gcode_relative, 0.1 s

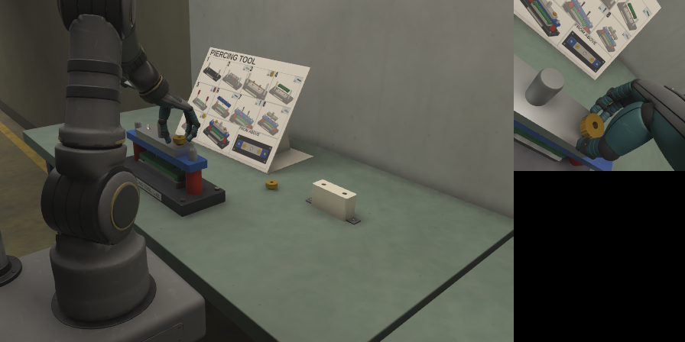R 372 299 147, -1 -1 -100, 99 -15 0, 33, tips 14 16 104, 20 62 105, 4 62 105. Base. Camera -139 -573 500, 60 70 -40, 77 -64 2

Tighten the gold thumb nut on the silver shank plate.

G91 G1 X-0.7 Y-0.1 Z-0.1 A0.1 B0.1 C8.9 S33.3
